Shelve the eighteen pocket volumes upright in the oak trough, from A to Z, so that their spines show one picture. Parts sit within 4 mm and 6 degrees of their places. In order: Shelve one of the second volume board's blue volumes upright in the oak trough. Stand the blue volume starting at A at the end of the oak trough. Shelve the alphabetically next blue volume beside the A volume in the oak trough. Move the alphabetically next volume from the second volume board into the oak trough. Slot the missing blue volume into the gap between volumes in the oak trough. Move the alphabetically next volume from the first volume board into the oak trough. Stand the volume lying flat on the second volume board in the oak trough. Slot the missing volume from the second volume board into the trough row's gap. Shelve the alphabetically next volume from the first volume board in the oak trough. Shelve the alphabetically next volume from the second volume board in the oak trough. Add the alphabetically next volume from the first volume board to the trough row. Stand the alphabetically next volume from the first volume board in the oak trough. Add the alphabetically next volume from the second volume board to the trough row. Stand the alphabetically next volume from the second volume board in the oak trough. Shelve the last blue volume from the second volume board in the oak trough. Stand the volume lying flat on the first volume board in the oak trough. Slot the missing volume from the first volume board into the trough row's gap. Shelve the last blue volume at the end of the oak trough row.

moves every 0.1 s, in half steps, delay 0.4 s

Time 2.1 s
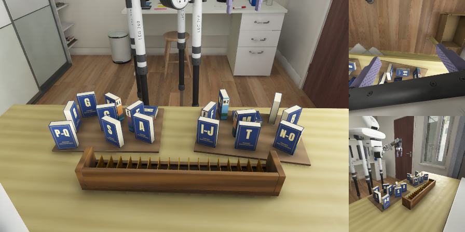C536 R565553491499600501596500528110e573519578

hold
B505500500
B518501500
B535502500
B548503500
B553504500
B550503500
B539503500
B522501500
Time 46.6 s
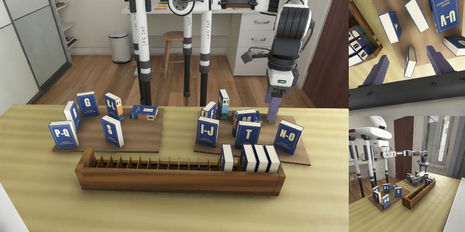C536 R566596389499600500526500597076e595540476

R527510545
R514506522502504499500
hold
R501502502
hold
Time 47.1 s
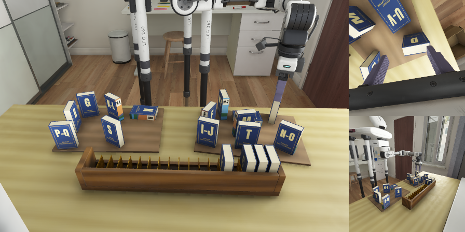C536 R582599415499600500540501591076e599542505

hold
hold
R500522500500498500500
R500542500
R500548500
R499538498
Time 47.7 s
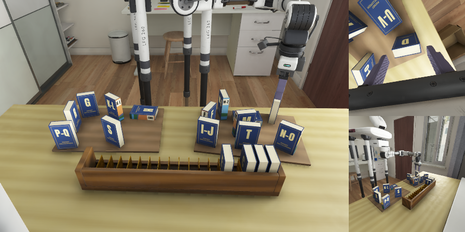C536 R584600418499600500542500591076e599542508

R499522498
R500510500
hold
hold
hold
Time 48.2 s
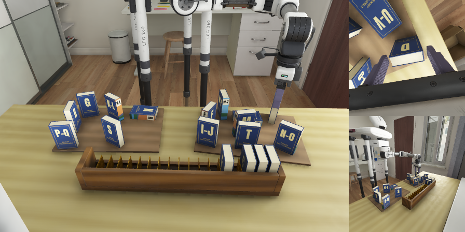C536 R584609418499600500541500591076e599546508

R500500500501500502480
hold
hold
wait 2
R500500500500500500493
hold
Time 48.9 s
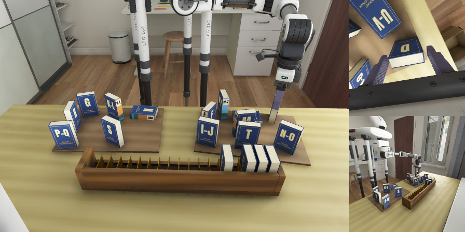C536 R584610418499600501541500591076e599546507

hold
R497488497
R494470492500498500500
R480432473499496498500e502476472
R464402452500492500500
R451388429500488500500
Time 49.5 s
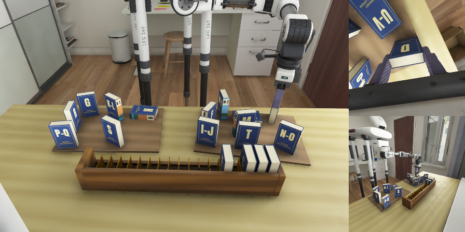C536 R584610418499600501541500591060e599546507

R440392417500486500500
R430408405500484500500
R424428394498482501500
R417460387500482500500
R416484382499482498500
